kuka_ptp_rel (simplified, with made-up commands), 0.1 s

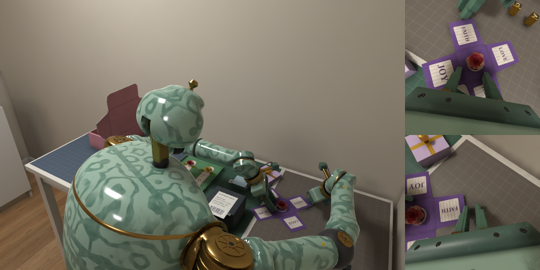R joints 83 19 -69 54 -114 72 -68, 700 -84 22, 27 51 -82, 95 -30 12, 14. L joints 80 26 -81 101 -146 72 9, 560 -4 17, 39 -43 -81, -74 -67 0, 48. Torso joints 247. Base. Camera -163 -506 779, 53 69 -49, 80 -61 1

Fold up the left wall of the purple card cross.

R: PTP_REL {A1 0.49, A2 0.13, A3 -0.02, A4 0.32, A5 0.19, A6 0.73, A7 0.37}
R: GRIP(15.3)
